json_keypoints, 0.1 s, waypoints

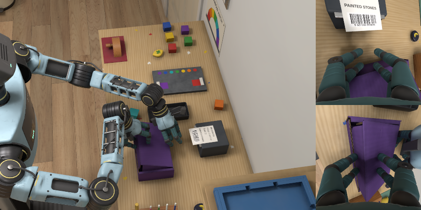R 488 4 99, 40 -1 -92, 92 -1 40, 40, tips 18 -29 131, 19 27 131, -19 27 131, -19 -29 131. L 626 6 67, 36 -40 -84, -17 -92 36, 22, tips 19 19 131, 19 -19 131, -19 -19 131, -19 19 131. Base. Camera 378 -852 1492, 12 58 -80, 99 -16 2
{"right": {"points": [440.3, 4.6, 209.1, 461.0, 4.2, 87.1, 515.7, 3.4, 111.1], "thumb": [18.5, -29.4, 131.4], "index": [18.6, 26.6, 130.9], "middle": [-18.6, 26.7, 130.7], "ring": [-18.6, -29.4, 131.5]}, "left": {"points": [582.1, 53.7, 168.2, 621.9, -13.7, 74.8, 629.1, 25.2, 59.4], "thumb": [18.5, 19.5, 131.3], "index": [18.6, -19.1, 130.7], "middle": [-18.6, -18.8, 130.9], "ring": [-18.6, 19.2, 131.0]}, "base": [0.0, 0.0, 0.000]}

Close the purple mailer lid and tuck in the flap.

{"right": {"points": [455.5, 3.8, 210.3, 464.6, 4.0, 88.8, 505.1, 3.4, 99.0], "thumb": [18.5, -24.4, 129.4], "index": [18.6, 22.6, 129.9], "middle": [-18.6, 21.7, 129.7], "ring": [-18.6, -20.4, 129.4]}, "left": {"points": [581.1, 53.3, 167.1, 621.2, -14.1, 73.8, 628.1, 24.8, 58.3], "thumb": [18.5, 20.1, 130.9], "index": [18.6, -18.9, 130.7], "middle": [-18.6, -18.4, 130.6], "ring": [-18.6, 19.2, 130.8]}, "base": [0.3, -0.6, 0.000]}
